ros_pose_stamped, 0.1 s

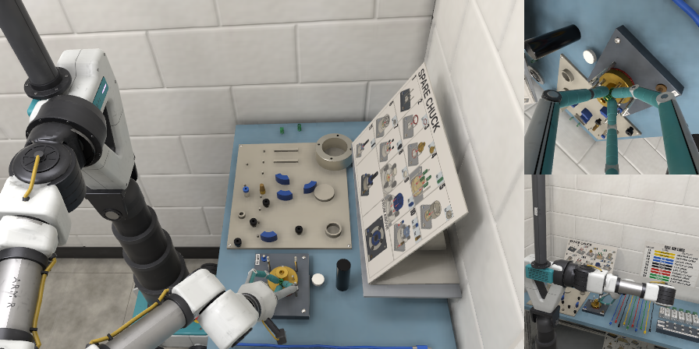R 401 -211 67, 24 62 -75, -95 -3 -32, 7, tips 0 -11 200, 6 4 198, -10 7 200. Base. Camera 482 -727 1073, -10 64 -76, 99 5 -9
pose: {position: {x: 0.4013, y: -0.2108, z: 0.0668}, orientation: {x: -0.708, y: 0.612, z: 0.120, w: 0.333}}
gripper: {position: 0.0074}
thumb: {thumb_x: 0.0000, thumb_y: -0.0114, thumb_z: 0.1996}
index: {index_x: 0.0055, index_y: 0.0036, index_z: 0.1979}
middle: {middle_x: -0.0103, middle_y: 0.0068, middle_z: 0.1998}
base: {forward: 0.0000, left: 0.0000, turn_left: 0.000}

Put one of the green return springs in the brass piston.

pose: {position: {x: 0.4011, y: -0.2107, z: 0.0607}, orientation: {x: -0.708, y: 0.611, z: 0.120, w: 0.333}}
gripper: {position: 0.0000}
thumb: {thumb_x: 0.0000, thumb_y: -0.0080, thumb_z: 0.1980}
index: {index_x: 0.0053, index_y: 0.0036, index_z: 0.1979}
middle: {middle_x: -0.0065, middle_y: 0.0011, middle_z: 0.1981}
